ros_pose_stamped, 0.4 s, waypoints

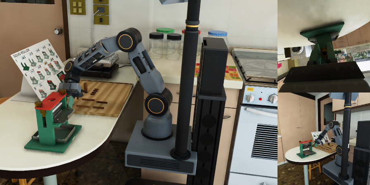R 488 71 854, -5 71 -70, -100 -2 5, 21. Base. Camera -53 1248 1436, 15 -91 -38, -98 -18 2
pose: {position: {x: 0.4878, y: 0.0709, z: 0.8538}, orientation: {x: -0.652, y: 0.653, z: 0.292, w: 0.253}}
gripper: {position: 0.0207}
base: {forward: 0.0000, left: 0.0000, turn_left: 0.000}

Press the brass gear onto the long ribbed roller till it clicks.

pose: {position: {x: 0.4882, y: 0.0820, z: 0.8545}, orientation: {x: -0.652, y: 0.653, z: 0.292, w: 0.253}}
gripper: {position: 0.0001}
base: {forward: 0.0001, left: 0.0000, turn_left: -0.001}
